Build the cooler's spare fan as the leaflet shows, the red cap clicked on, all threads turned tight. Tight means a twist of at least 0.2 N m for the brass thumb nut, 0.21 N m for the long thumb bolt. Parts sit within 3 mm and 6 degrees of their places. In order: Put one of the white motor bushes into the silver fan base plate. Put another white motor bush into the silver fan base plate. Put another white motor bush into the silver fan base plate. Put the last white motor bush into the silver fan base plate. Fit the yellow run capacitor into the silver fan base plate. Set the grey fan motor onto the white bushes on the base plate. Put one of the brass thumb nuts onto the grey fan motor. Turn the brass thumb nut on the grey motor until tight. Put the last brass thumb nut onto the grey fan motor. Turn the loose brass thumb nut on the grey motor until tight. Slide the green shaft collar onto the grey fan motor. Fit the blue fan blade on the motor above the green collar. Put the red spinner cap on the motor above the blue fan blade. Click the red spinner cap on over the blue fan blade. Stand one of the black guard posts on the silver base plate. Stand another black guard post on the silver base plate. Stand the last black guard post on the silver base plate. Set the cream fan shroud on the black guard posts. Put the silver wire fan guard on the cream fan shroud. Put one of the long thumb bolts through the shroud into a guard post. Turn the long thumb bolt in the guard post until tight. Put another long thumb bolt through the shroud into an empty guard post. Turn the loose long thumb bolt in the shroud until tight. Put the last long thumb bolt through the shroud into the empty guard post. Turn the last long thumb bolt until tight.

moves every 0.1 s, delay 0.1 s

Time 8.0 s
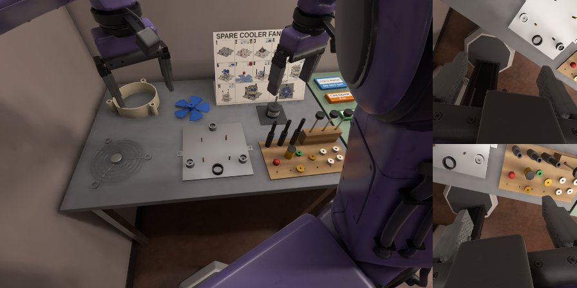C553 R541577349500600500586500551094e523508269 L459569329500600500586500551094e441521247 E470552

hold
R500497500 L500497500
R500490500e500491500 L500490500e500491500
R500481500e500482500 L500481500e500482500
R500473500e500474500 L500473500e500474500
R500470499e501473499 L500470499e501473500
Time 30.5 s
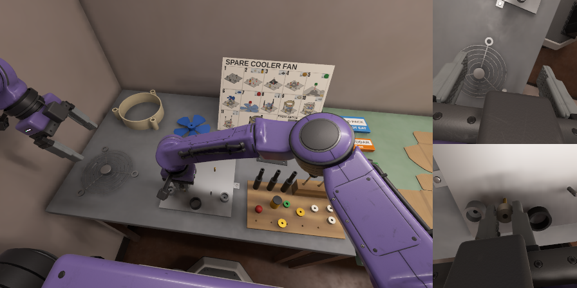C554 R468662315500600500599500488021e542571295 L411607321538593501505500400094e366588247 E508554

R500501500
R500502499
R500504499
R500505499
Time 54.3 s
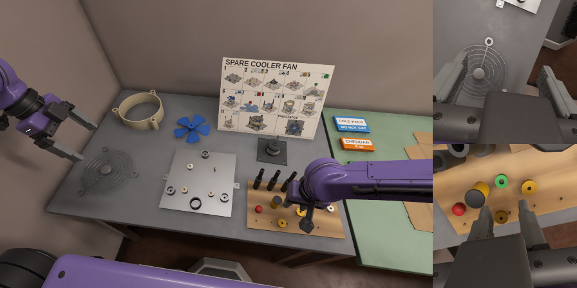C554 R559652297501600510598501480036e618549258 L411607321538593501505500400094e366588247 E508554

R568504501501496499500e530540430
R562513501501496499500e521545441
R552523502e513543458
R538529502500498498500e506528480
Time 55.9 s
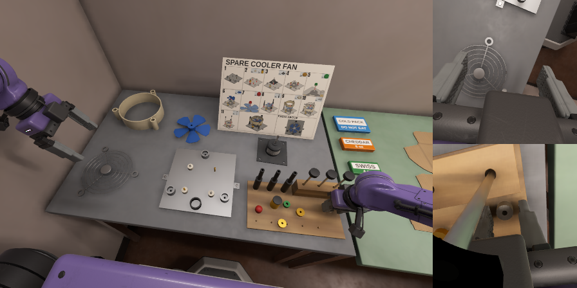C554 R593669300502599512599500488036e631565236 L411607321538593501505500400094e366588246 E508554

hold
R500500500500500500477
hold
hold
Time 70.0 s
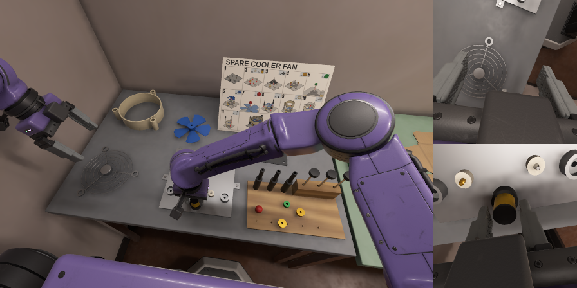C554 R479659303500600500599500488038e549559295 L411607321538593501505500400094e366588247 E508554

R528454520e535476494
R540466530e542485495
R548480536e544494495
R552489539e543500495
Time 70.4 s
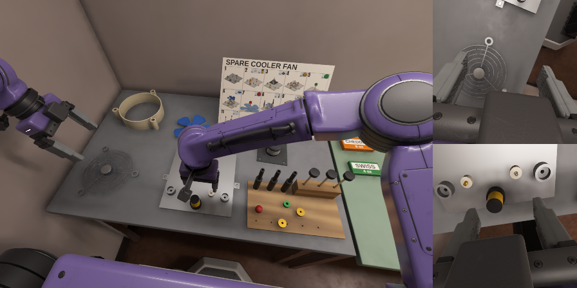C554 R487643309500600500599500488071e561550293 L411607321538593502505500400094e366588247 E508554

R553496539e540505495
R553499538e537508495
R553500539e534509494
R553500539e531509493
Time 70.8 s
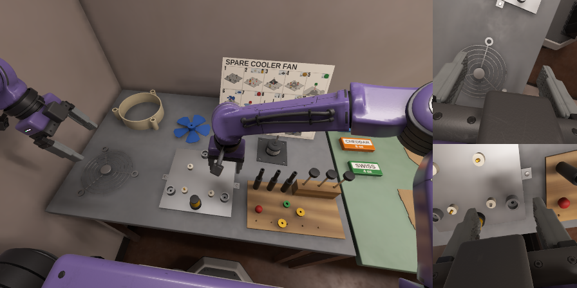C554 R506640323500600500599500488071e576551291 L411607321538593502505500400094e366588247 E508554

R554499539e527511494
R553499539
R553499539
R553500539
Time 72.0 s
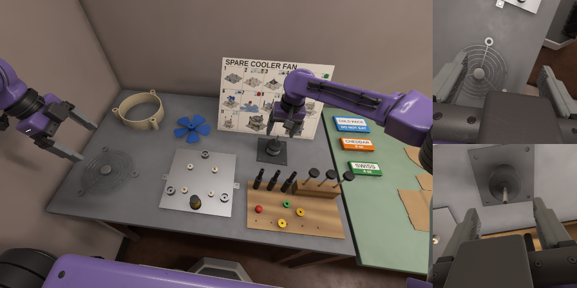C554 R554643360500600500599500488071e591564289 L411607321538593501505500400094e366588246 E508554

hold
hold
hold
R500510500
R500520501e499513502
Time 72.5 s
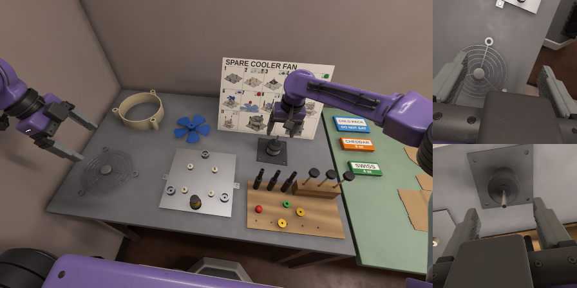C554 R554643360500600500599500488071e591564289 L411607321538593501505500400094e366588247 E508554

R500531501
R500534502
R500536501
R499535500
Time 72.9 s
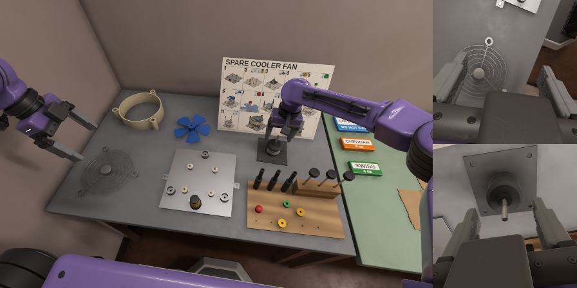C554 R554652361500600500599500488071e590569290 L411607321538593501505500400094e366588247 E508554

R500529499
R500522500
R500512500
R500506500
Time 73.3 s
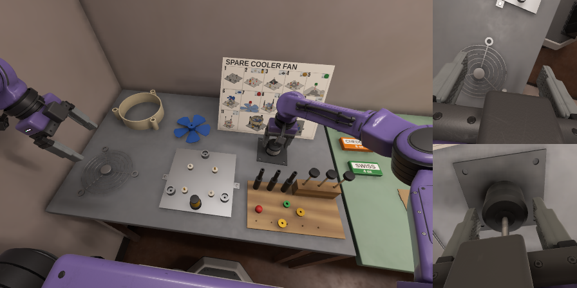C554 R554663361500600500599500488071e588574292 L411607321538593501505500400094e366588247 E508554

hold
R500500500500500500460
R500499500500500500460
R500499500500500500460
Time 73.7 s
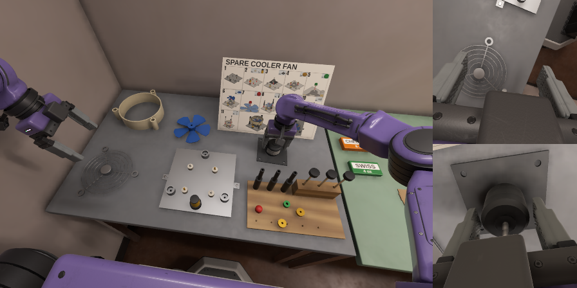C554 R554665361500600500599500488057e587575292 L411607321538593501505500400094e366588247 E508554

R500499500500500500490
R500499500500500500490
R500499500500500500490
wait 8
R494488497e504496498
R487479493
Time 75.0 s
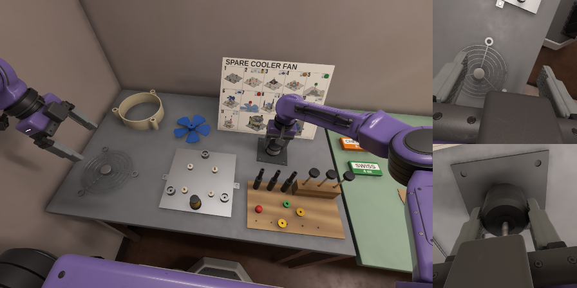C554 R554665361500600500599500488057e587575292 L411607321538593501505500400094e366588247 E508554

R471472487
R457472479500499500500
R445478474
R441483472500499500500e484484505
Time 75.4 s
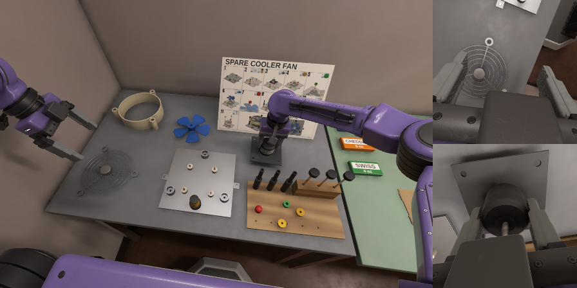C554 R543657355500600500599500489057e587570291 L410607321537593501505500400094e365588246 E508554

R439488471500499500500e480488506
R440489471500498500500e476490507
R440489471e472489507
R440489471
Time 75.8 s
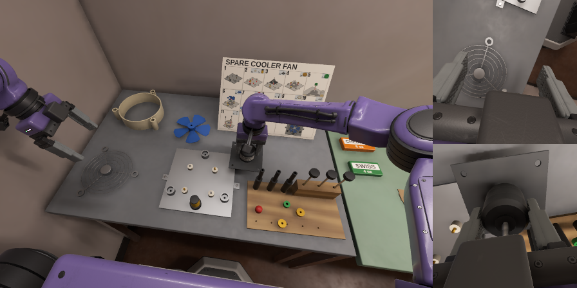C554 R522653345500600500600500490057e580565293 L411607321538593501505500400094e366588246 E508554

R439489471500499501500
R440490471e464492505
R440491471500498500500e462494503
R442492472e460497502
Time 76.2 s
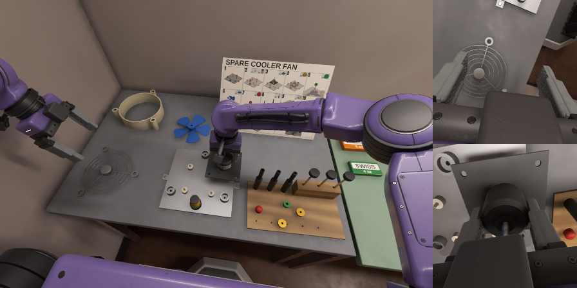C554 R501650334500600500600500491057e569561295 L411607321538593501505500400094e366588246 E508554

R448498475
R458505479
R474512487
R489515494
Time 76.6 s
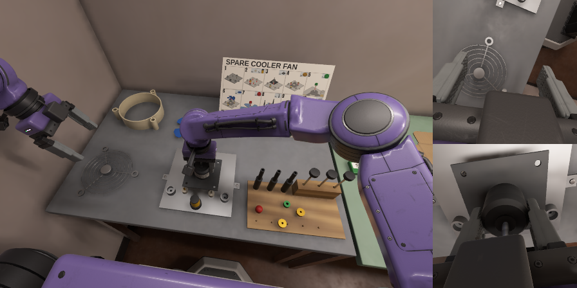C554 R483651326501600500600499492057e555561296 L411607321538593501505500400094e366588247 E508554

R499511499
hold
hold
hold
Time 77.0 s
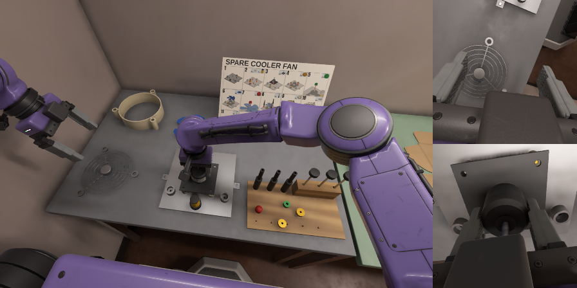C554 R481655325500600500600500492057e551563296 L411607321538593501505500400094e366588246 E508554

hold
hold
R501498500500499501500
R501500499
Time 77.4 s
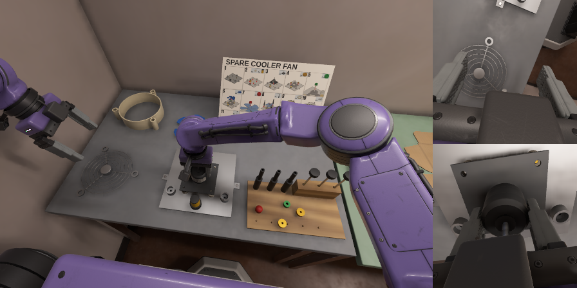C554 R481655325500600500600500492057e551563296 L411607321538593501505500400094e366588246 E508554

R500502499
R500503499
R500503500e501506501
R500503499
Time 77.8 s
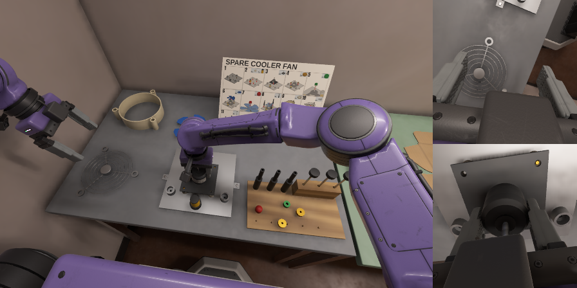C554 R481656325500600500600500493057e551564296 L411607321538593501505500400094e366588246 E508554

R500503499
R501503499
R501503500
R500502500
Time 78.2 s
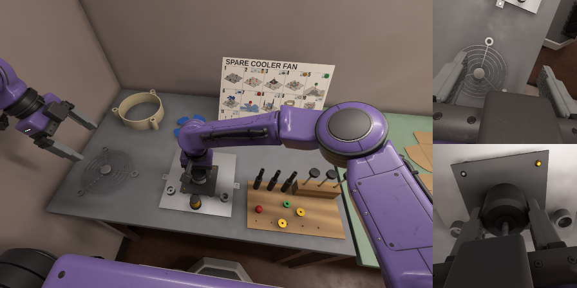C554 R481658325500600500600500493057e551566296 L411607321538593501505500400094e366588246 E508554

hold
hold
hold
R500500499500500500510
hold
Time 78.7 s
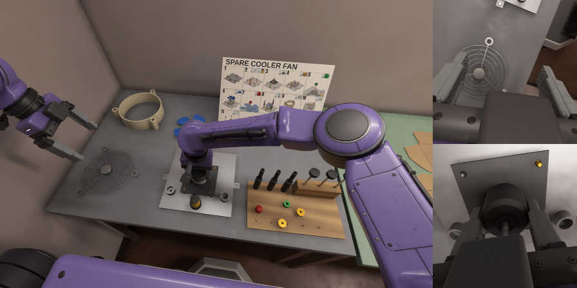C554 R481659325500600500600500493057e551567296 L411607321538593501505500400094e366588246 E508554

hold
hold
R501499500
R501489500
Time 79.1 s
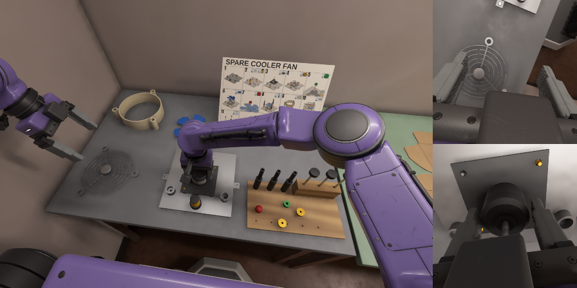C554 R481659325500600500600500493067e551567296 L411607321538593501505500400094e366588247 E508554

R501476499
R503460494e511475497
R507455485500499500500e518470495
R519467473500498500500
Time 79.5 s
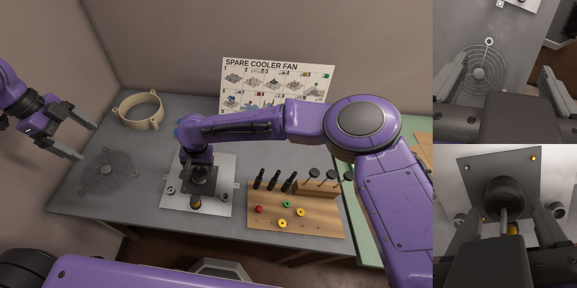C554 R482650324500600500600500493067e553562296 L411607321538593501505500400094e366588247 E508554

R532487464500498500474
R545504465500498500500e544482492
R554510471499498500500e548490491
R560513478499498500500e552496489
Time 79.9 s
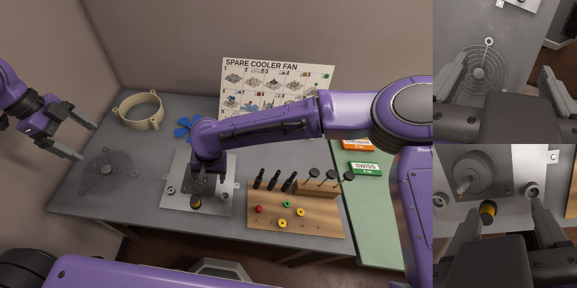C554 R494645313499600501600501496067e564552294 L411607321538593501505500400094e366588247 E508554

R562514482499497499500e553497486
R563514484e553500483
R563513485499497499500e553501479
R563513486e553504475
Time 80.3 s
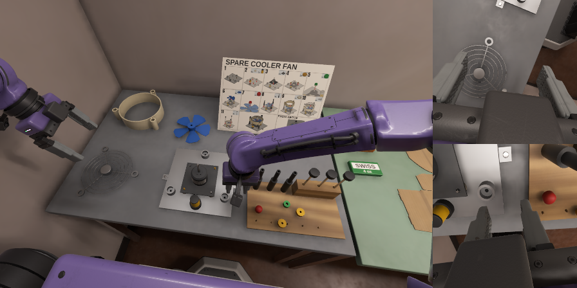C554 R515649307499600501600501499041e583551289 L411607321538593501505500400094e366588247 E508554

R563514486500497499500e552506471
R563514486500497499500e551508467
R564514486e550510462
R563514486499498499500e549512457
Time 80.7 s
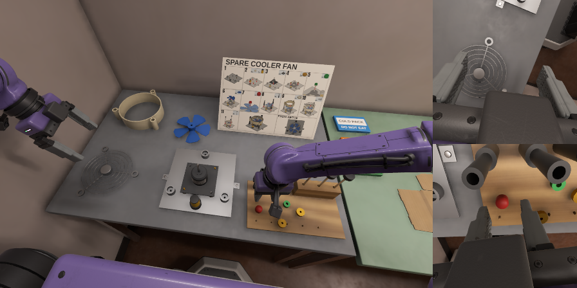C554 R537654303499600501600501503041e602553279 L411607321538593501505500400094e366588247 E508554

R562515486499498499500
R558516486
R551516488500499499500
R537517491500499499500
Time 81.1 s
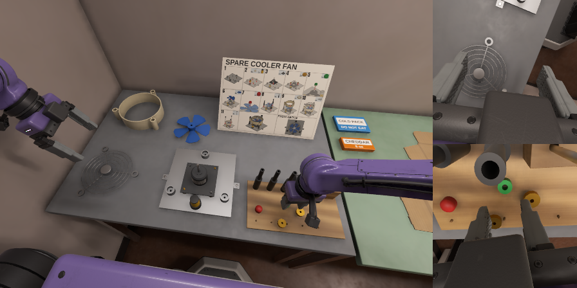C554 R559659298499600500600501505041e618558264 L411607321538593501505500400094e366588247 E508554

R523516494e512513483
R511512497
hold
hold
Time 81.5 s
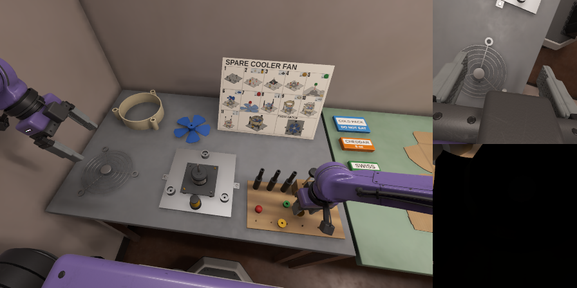C554 R567664296500600500600500505041e624562256 L411607321538593501505500400094e366588247 E508554

hold
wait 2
R501501500
hold
hold
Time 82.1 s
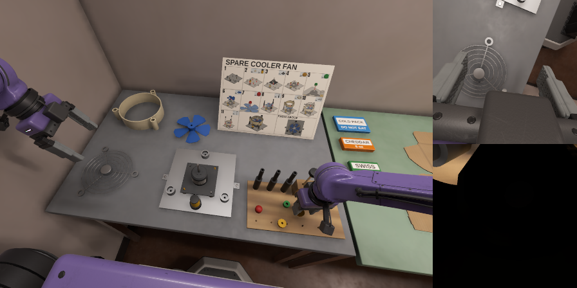C554 R567664296500600500600500505041e624562256 L411607321538593501505500400094e366588247 E508554

R500500500
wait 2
R499507500
R499513500
R499517500
R500514500500499501500
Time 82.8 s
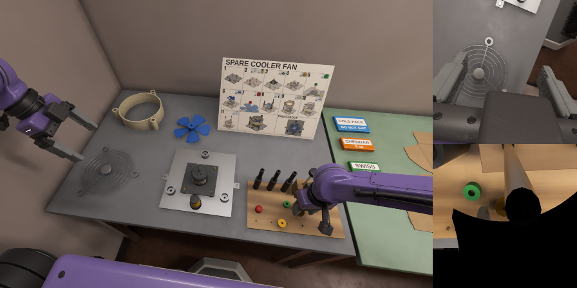C554 R567666296500600500600500505041e623563257 L411607321538593502505500400094e366588247 E508554

R500509500
hold
R500501500500500500500
R500500500500500500477
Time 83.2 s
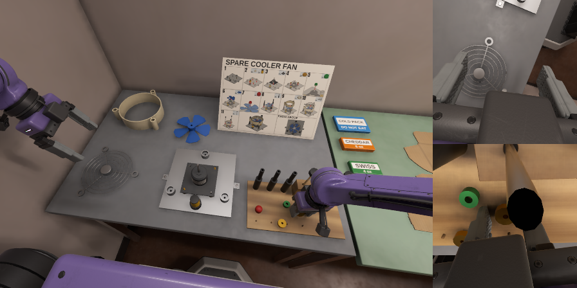C554 R567670296499600500600501506041e623565259 L411607321538593501505500400094e366588247 E508554

hold
hold
hold
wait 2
R495490501500494500500
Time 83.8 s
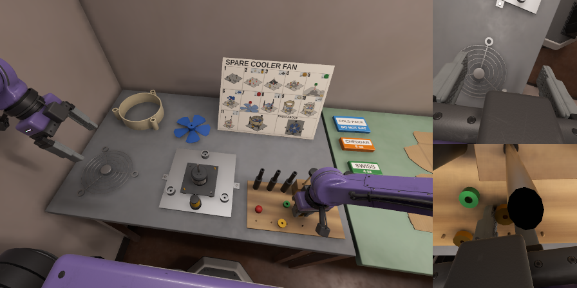C554 R567670296499600500600501506025e623565259 L411607321538593501505500400094e366588247 E508554

R487481501500485500500
R470475503500470500500e488488516
R456478504500456499500e478489531
R446484505500445500500e469492541
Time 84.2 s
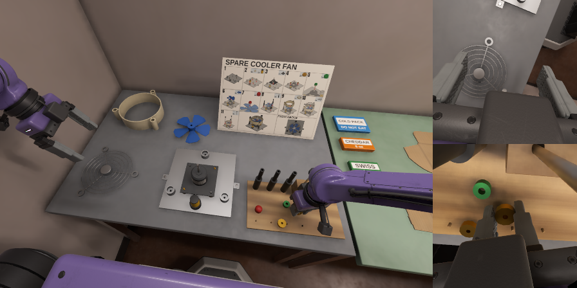C554 R562665297499600500597501522025e621562261 L411607321537593501505500400094e366588247 E508554

R445489505500440500500e467495541
R447492504500438501500e466500537
R450493503500437501500e467503533
R453494504500436501500e469506529
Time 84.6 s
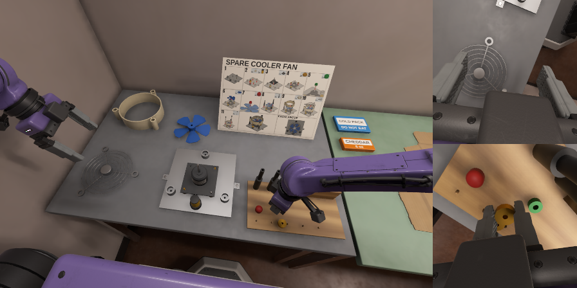C554 R544660298500600500559500581025e610559275 L411607321538593501505500400094e366588246 E508554

R455495504500436501500e470508526
R456495504500436501500e469510524
R456495504500437500500e471511522
R457495503500437500500e470511520
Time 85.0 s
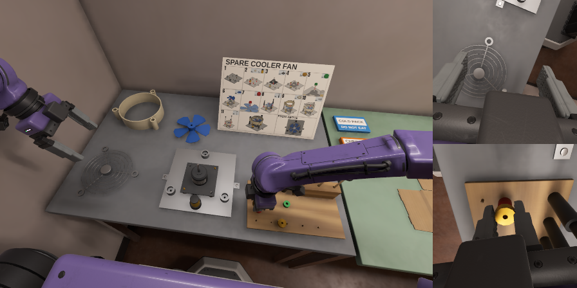C554 R527658299500600499484501599025e598562285 L411607321537593501505500400094e366588247 E508554

R458496503500437500500e470514518
R458495504500436501500e469515516
R458495504500436501500e470516514
R457495504500436501500e468516513
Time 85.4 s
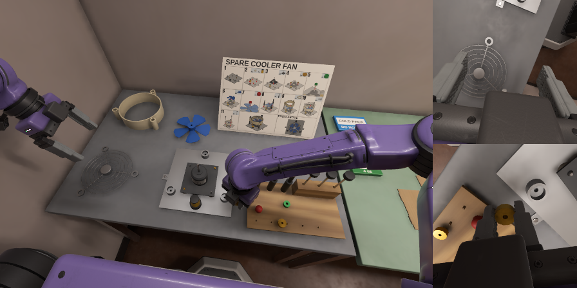C554 R511657300501600499419501558025e587566292 L411607321537593501505500400094e366588247 E508554

R457495504500437501500e468517511
R455494505500437500500e465518510 Le500497500
R454495506500437500500e463518509
R452494508500436501500e461521506
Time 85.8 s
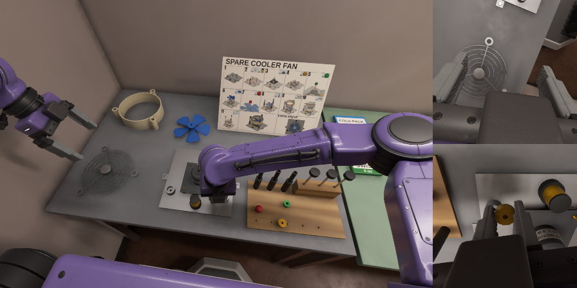C554 R496654302501600499401501483025e574572296 L411606321537593501505500400094e366587247 E508554

R451495512500436501500e458520504
R451495521501437501500e457522501
R454499530501441501500e456523498
R466510530501451501500e466526495
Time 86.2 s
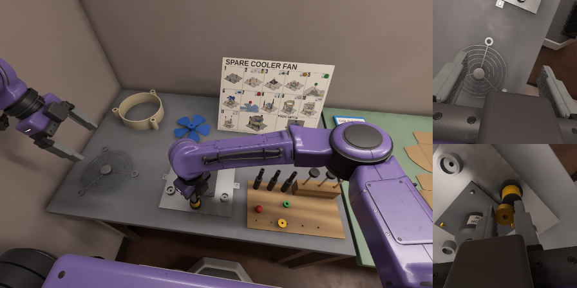C554 R478652306501600500443501418025e559579297 L411607321538593502505500400094e366587247 E508554

R479523524501463501500e476527494
R492528513501479501500e488524495
R498524506
R501514502501498500500
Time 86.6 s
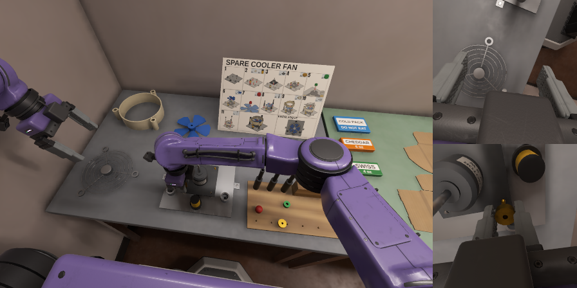C554 R468659314500600500490500401025e549589295 L411607321538593501505500400094e366588246 E508554

hold
hold
R500500500
hold
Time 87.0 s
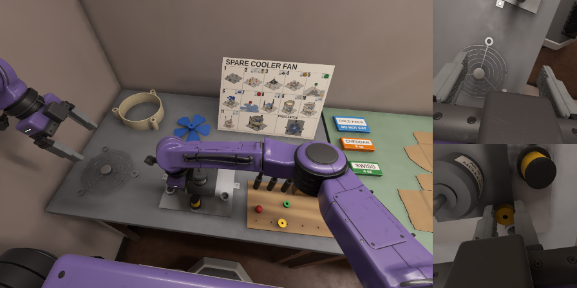C554 R468662315500600501491501400025e548591295 L411607321538593501505500400094e366587246 E508554

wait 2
R500501500
R500503500
R500506500
R501507500
R501506500
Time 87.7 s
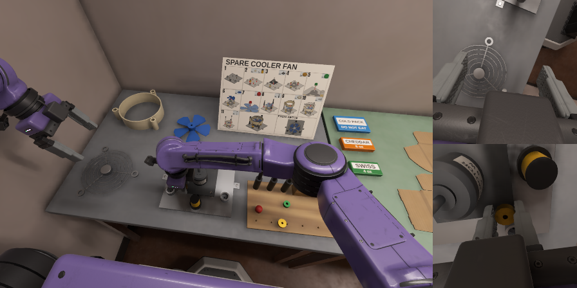C554 R468663315501600501491501400025e548591295 L411607321538593501505500400094e366587246 E508554

R500504500
hold
R500500500
hold
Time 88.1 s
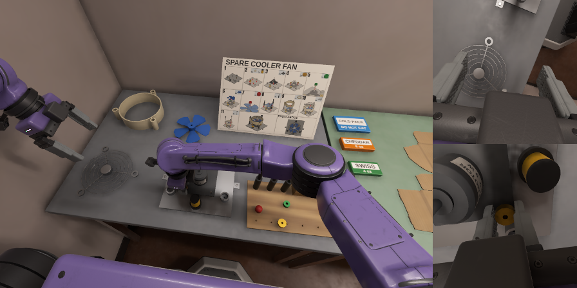C554 R468665315500600501491501400025e547592295 L411607321538593502505500400094e366587247 E508554

hold
hold
hold
hold
R500500500500524500504
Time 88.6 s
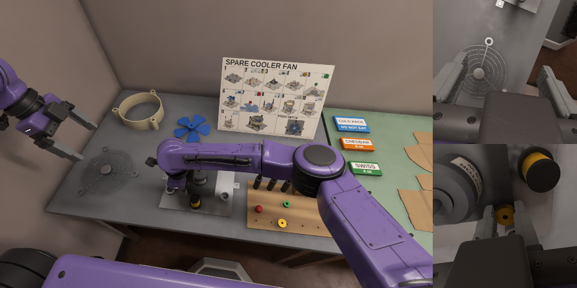C554 R468665315501600501491501400025e548592295 L411607321538593502505500400094e366587247 E508554

R500500500500548500500e499491501
R500500500500566500500
R500500500500568500500e495488502
R500500500500569500500e495487502
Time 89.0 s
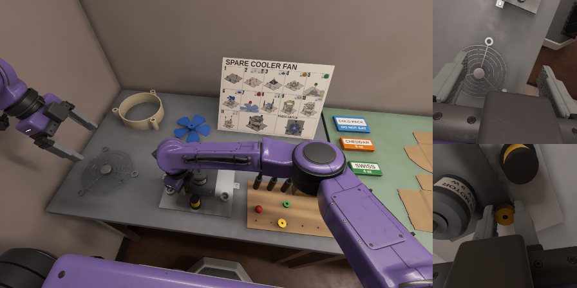C554 R468665315501600500448501414025e547589295 L411607321538593501505500400094e366587247 E508554

R500500500500569500500
R500500500500569500500e497487501
R500500500500569500504
R500500501500569499500e494489500
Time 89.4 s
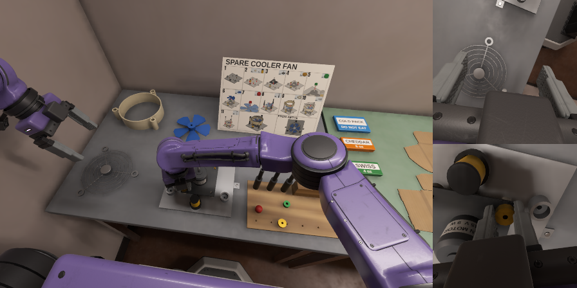C554 R468665315500600500402500483024e545584296 L411607321538593501505500400094e366587247 E508554

R500500501500570499500
R500500501500570500500e495486500
R500500501500570500500
R500500501500569500500e494485500
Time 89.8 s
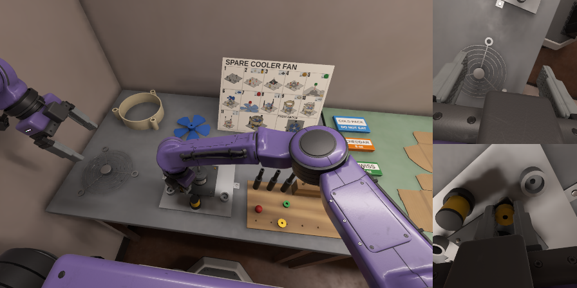C554 R468665315500600499423501563024e543579296 L411607321538593502505500400094e366587247 E508554

R500500501500569500500
R500500501500569500500e493485498
R500500501500569500500
R501500501500570500500e495488498
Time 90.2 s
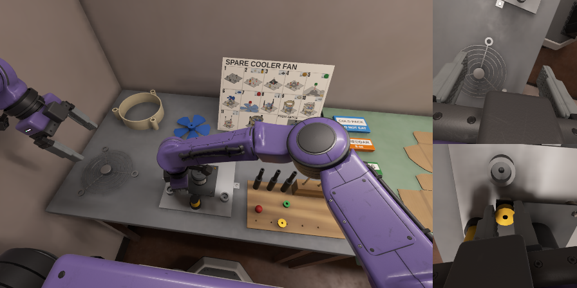C554 R468665315499600499497501600024e541573295 L411607321538593502505500400094e366587247 E508554

R501500501500570500500e497494499
R501500501500570500500e501499500
R501500501500569500500e502500500
R501500501500569500500e498499500
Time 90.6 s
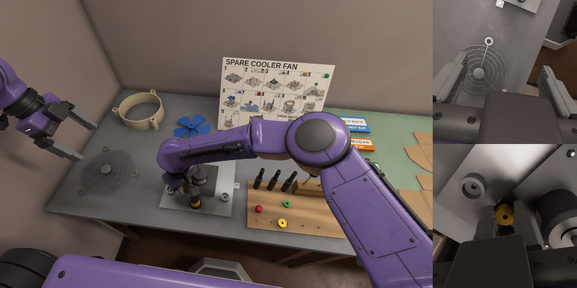C554 R468664315499600500574501567024e540570295 L411607321538593502505500400094e366587247 E508554

R501500501500569500500e501500500
R501500501500569500500e502500500
R501500500500569500500e499497499
R501500500500569500500e493490497
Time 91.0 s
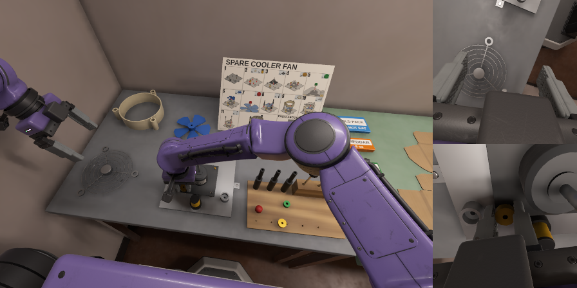C554 R468665315499600501599501488024e540570295 L411607321538593502505500400094e366587247 E508554

R501500500500566500500
R501500500500546500500e492488496
R501500500500523500500
hold
